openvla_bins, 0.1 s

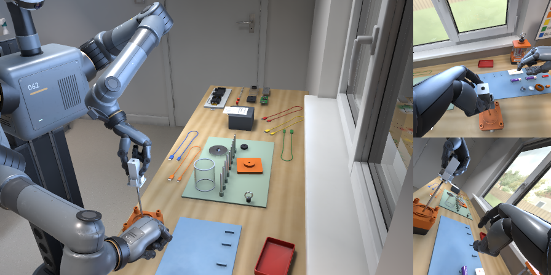R -116 252 819, 33 55 76, 54 -78 33, 18, tips 17 23 123, 26 70 125, 6 44 75, -13 40 67. L -198 90 963, -4 100 7, -100 -4 -5, 8, tips 17 -30 123, 25 -64 124, 6 -44 64, -14 -42 57. Base. Camera 797, -3 -87 -49

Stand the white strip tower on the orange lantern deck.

128 128 128 128 128 128 47 128 128 128 128 128 128 128 128 128 128 128 128 128 130 129 128 128 128 0 128 128 128 128 128 128 128 128 128 128 128 128 128 128 128
